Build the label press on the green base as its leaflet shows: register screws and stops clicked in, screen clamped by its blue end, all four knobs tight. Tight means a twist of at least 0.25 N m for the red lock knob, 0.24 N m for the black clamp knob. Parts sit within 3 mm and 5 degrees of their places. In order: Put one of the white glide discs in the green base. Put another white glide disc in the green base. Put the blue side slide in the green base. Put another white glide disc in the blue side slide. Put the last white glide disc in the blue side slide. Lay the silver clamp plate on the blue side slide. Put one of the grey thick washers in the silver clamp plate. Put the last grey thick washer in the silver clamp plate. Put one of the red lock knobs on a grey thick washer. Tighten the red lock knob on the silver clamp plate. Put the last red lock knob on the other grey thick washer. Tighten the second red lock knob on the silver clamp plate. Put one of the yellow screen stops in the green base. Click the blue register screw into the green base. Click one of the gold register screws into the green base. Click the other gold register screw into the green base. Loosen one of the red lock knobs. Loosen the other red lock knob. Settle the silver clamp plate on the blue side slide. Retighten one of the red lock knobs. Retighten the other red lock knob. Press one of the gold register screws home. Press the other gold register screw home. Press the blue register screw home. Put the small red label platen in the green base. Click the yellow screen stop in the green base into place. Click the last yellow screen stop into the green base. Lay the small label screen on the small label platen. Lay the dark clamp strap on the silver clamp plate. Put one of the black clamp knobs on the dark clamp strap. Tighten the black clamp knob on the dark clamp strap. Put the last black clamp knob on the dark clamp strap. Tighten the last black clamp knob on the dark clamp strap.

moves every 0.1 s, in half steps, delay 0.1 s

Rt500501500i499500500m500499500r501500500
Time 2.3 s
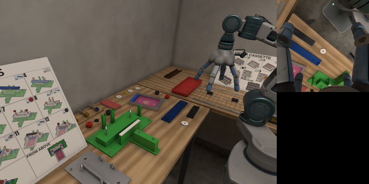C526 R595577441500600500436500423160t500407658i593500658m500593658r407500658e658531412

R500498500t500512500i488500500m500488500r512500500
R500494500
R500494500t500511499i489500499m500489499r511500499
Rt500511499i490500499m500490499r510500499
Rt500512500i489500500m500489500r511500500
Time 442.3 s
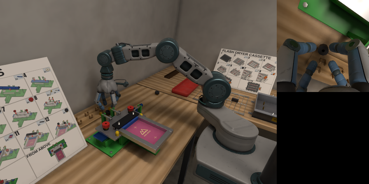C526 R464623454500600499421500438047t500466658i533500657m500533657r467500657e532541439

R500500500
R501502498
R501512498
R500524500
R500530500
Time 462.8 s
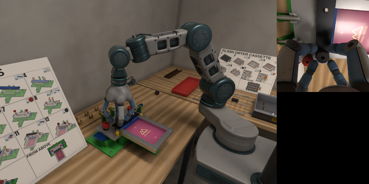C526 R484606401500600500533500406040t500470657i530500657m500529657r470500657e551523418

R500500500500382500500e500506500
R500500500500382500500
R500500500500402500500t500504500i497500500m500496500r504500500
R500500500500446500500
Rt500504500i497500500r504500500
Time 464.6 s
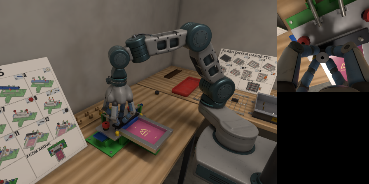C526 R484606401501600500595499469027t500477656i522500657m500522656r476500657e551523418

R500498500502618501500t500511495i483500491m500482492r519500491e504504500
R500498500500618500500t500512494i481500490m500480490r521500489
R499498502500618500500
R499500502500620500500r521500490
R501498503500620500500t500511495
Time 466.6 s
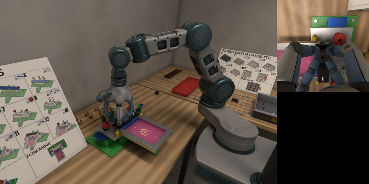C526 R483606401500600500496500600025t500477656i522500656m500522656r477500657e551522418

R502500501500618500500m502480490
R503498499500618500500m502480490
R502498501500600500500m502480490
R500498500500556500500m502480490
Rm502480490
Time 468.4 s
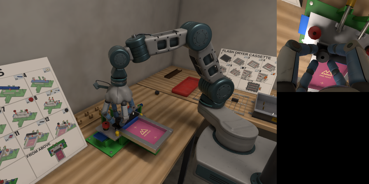C526 R484606401500600500586500551038t500471657i529500657m500529657r471500657e551522418

R500498500500384500500
R500498500500382500500
R500500500500382500500m500501501
R500500500500382500500i501500501
R500500500498382499500
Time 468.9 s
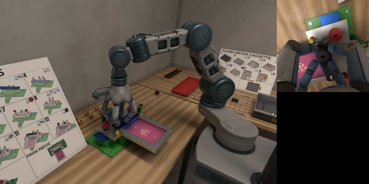C526 R484606401500600500502500600040t500470658i529500657m500530657r470500657e551523418

R500500500498382499500e501504503
R500500500500382500500
R500498500500382500500
R500500500500382500500
R500502500500382500500
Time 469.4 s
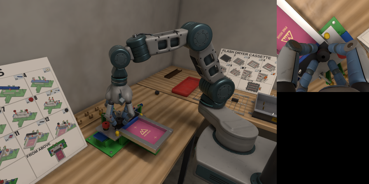C526 R484606401500600500412500548041t500470658i530500658m500531658r470500657e552523418

R500500500500382500500e502504501
R500498500500382500500
R500500500500382500500
R500500500500382500500
R500500500500384500500
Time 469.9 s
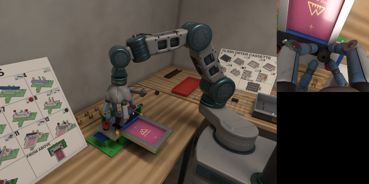C526 R484606401500600500417500444041t500470658i530500658m500531658r470500657e552523418

R500500500500384500500
R500500500500382500500e500504500
R501500498500382500500
R501500498500382500500
R500500500500382500500
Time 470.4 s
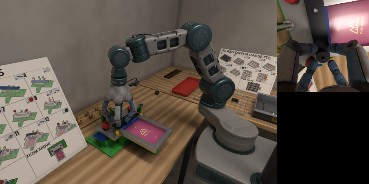C526 R484606401500600500512499401041t500470658i530500658m500531658r470500657e551523418

R499500502500382500500
R500500500499382502500
R500500500499382502500
R500502500500400500500t500505500i494500500m500494500r505500500e504506500
R500502500500446500500
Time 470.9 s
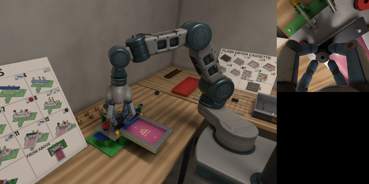C526 R484606401500600500594500465041t500470658i530500658m500531658r470500657e551522418

R500500500500484500500t500505500i494500500m500494500r505500500
R500498500t500505500i494500500m500494500r505500500
Rt500501500i494500500m500494500r505500500
Rt500502499i497500499m500497499r502500499
Rt500508496i489500494m500489494r510500495
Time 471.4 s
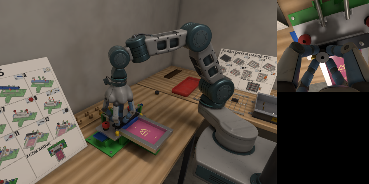C526 R484606401500600500599500489029t500475658i523500659m500523659r475500658e551523418

Rt500513494i482500490m500482490r518500491
R500500500500518500500t500515493i478500489m500478489r522500489
R500500500502562501500i479500489m500479489
R500498500502602501500
R500498500500616500500
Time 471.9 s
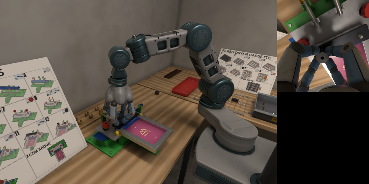C526 R484606401500600500591500460026t500477657i521500657m500522657r477500657e551523418

R500500500500618500500e499504502
R500498500500618500500
R500498500500618500500
R499500502500618500500
R499498502500620500500
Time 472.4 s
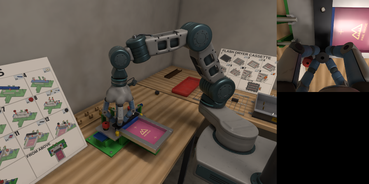C526 R484606401500600500507500400026t500477657i521500657m500522657r477500657e551523418

R499498502500620500500e499506502
R499500502500618500500
R501498503500618500500
R501500503501618498500
R501500503501618498500
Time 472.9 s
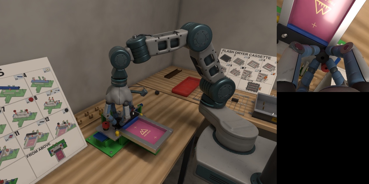C526 R484606401500600500414500449026t500477657i521500657m500522657r477500657e552523418

R501498503500618500500
R502498504500618500500
R502500504500618500500e501506503
R502500504500620500500
R503498502500620500500
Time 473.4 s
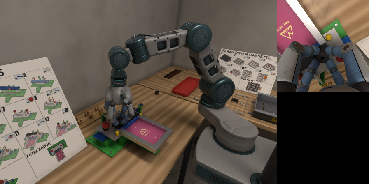C526 R483607401500600500415500552026t500477657i522500657m500522657r477500657e551523418

R503500502500618500500
R503500502500618500500
R503498502500618500500
R503500502500618500500e503504502
R503500502500618500500
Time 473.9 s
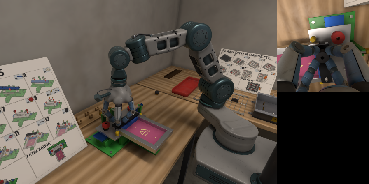C526 R483607401500600500508500600026t500477657i521500657m500522657r477500657e551522418

R503498499500618500500
R503500499500618500500
R503500499500600500500
R502498501500554500500
R502498501500516500500
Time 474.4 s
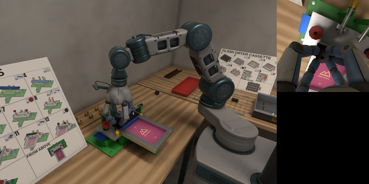C526 R483607401500600500587500549026t500477657i521500657m500522657r477500657e551523418

R503500499500502500500i480499489r521499489
Ri480499489m499480490r521499489
Ri480499489m499480490r521499489
Rt500508496i487499494m500488494r513499494
Rt500501499i498500499m500498499r502500499
Rt500498500i502500500m500502500r498500500
Rt500497500i503500500m500504500r496500500
R500500500t500495500i507500500m500507500r494500500
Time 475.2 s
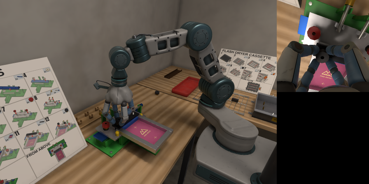C526 R484607401500600500589500546030t500475657i524500658m500523657r475500657e551522418

Rt500495500i507500500
Rt500497500i505500500r497500500
Ri502500500
R500498500500482500500
R500496500500438500500
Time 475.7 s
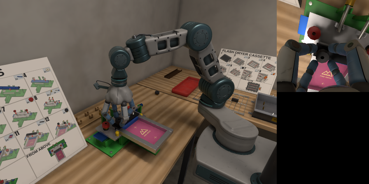C526 R484607401500600500588500548041t500470657i531500658m500530657r470500657e551522418

R500496500500400500500e499508502
R500496500500384500500
R502498501500382500500
R498500499500382500500
R498500499500382500500
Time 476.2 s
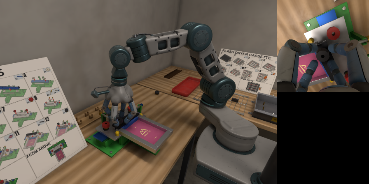C526 R484606401500600500513500599041t500470657i531500658m500530657r470500657e552523418

R500500500500382500500
R502500501500382500500
R500500500500382500500
R500500500500382500500e499508502
R500500500501382498500
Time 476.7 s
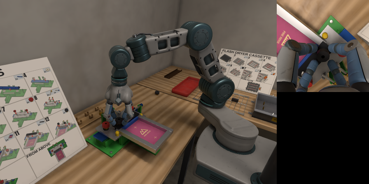C526 R483606401499600500418500557041t500470657i531500658m500530657r470500657e552522418

R502500501501382498500
R500500500500382500500
R500500500500382500500
R500498500500382500500
R498500499500382500500
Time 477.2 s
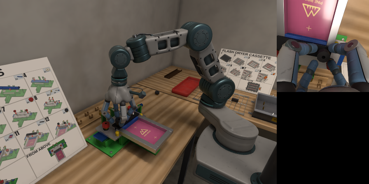C526 R484606401500600500412500453041t500470657i531500658m500530657r470500657e552523418

R500500500500384500500e499508502
R502500501500384500500
R502500501500382500500
R498500499500382500500
R498500499500382500500
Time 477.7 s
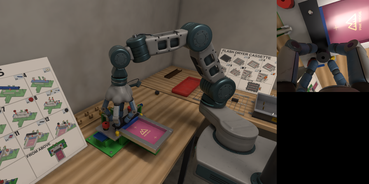C526 R484606401500600500501500400041t500470657i531500658m500530657r470500657e552523418

R500498500500382500500
R502500501500382500500
R500502500500382500500
R500502500500382500500e500508500
R500504500500400500500t500504500i495500500m500495500r505500500
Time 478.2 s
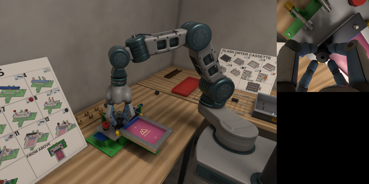C526 R483606401500600500589499455041t500470657i531500658m500530657r470500657e551523418

R502502501499446502500
R500500500499484502500t500504500i495500500m500495500
R500500500t500504500i495500500m500495500r505500500
Rt500504500i495500500m500495500r505500500
Rt500505500i495500500m500495500r502500500
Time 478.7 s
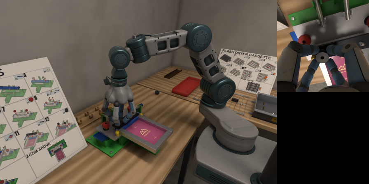C526 R484606401500600500599500489029t500476657i524500658m500523658r475500658e551523418

R500500500t500499500i494500500m500500499r499500500
Rt500503498i494500497m500493497r507500497
Rt500508496i488500494m500486494r515500494
Rt500510495i486500492m500484492r517500492
Rt500509496m500485493r516500493
Ri486500493
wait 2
R500500500500546500500t500510495i483500491m500483491r518500491
